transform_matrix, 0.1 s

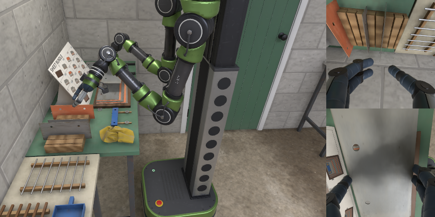R 398 -410 902, 1 -1 -100, -100 6 -1, 113, tips 0 -64 147, 12 66 147, -12 66 148. L 537 105 1020, 61 -3 -79, 6 100 1, 28, tips 0 23 145, 12 -22 146, -12 -21 147. Base. Camera 336 1022 1583, -16 -81 -56, -99 16 5
right matrix: -0.065 -0.998 0.013 0.398 -0.998 0.064 -0.012 -0.410 0.011 -0.014 -1.000 0.902; gripper: 0.113; thumb: 0.000 -0.064 0.147; index: 0.012 0.066 0.147; middle: -0.012 0.066 0.148
left matrix: -0.788 0.056 0.613 0.537 0.049 0.998 -0.028 0.105 -0.614 0.008 -0.789 1.020; gripper: 0.028; thumb: 0.000 0.023 0.145; index: 0.012 -0.022 0.146; middle: -0.012 -0.021 0.147
base: 0.000 0.000 0.000

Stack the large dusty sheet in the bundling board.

right matrix: -0.056 -0.998 0.006 0.419 -0.998 0.056 -0.001 -0.349 0.000 -0.006 -1.000 0.905; gripper: 0.099; thumb: 0.000 -0.024 0.147; index: 0.012 0.032 0.150; middle: -0.012 0.034 0.151
left matrix: -0.787 0.056 0.614 0.537 0.050 0.998 -0.028 0.105 -0.615 0.008 -0.789 1.020; thumb: 0.000 0.024 0.145; middle: -0.012 -0.021 0.146
